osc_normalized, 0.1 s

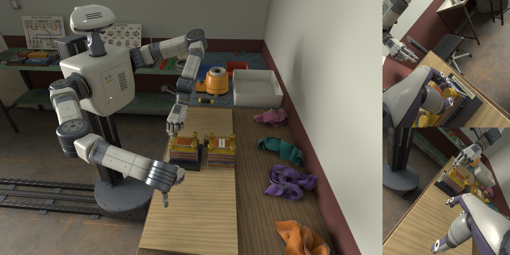R 628 -298 142, 0 1 -100, -41 91 1, 96, tips 15 -10 123, 24 103 125, 6 105 125, -10 40 66, -21 39 60. L 463 -11 130, 2 -1 -100, -11 99 -2, 17, tips 17 -31 123, 24 -63 125, 6 -62 124, -10 -43 56, -22 -42 51. Base. Camera 963 -698 807, -41 68 -61, 86 50 -2

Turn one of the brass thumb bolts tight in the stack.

[0.000, 0.000, 0.000, 0.000, 0.000, 0.000, -1.00, 0.000, 0.000, 0.000, 0.000, 0.000, 0.000, 0.000, 0.000, 0.000, 0.000, 0.000, 0.000, 0.000, 0.000, 0.000, 0.000, 0.000, 0.000, 0.000, 0.000, 0.000, 0.96, 0.000, 0.000, 0.000, 0.000, 0.000, 0.000, 0.000, 0.000, 0.000, 0.000, 0.000, 0.000, 0.000, 0.000, 0.000, 0.000, 0.000, 0.000]
